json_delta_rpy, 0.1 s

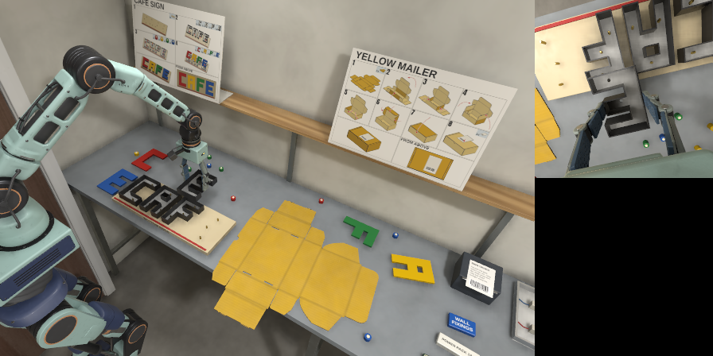R 553 -133 875, 0 0 -100, -4 100 0, 77. Base. Camera -151 -836 1760, 66 36 -66, 52 -85 5

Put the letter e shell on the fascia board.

{"arm": {"position": {"x": -17.9, "y": -20.9, "z": 4.4}, "rotation": {"roll": -0.3, "pitch": -0.1, "yaw": -0.3}, "grip": 0.48}}
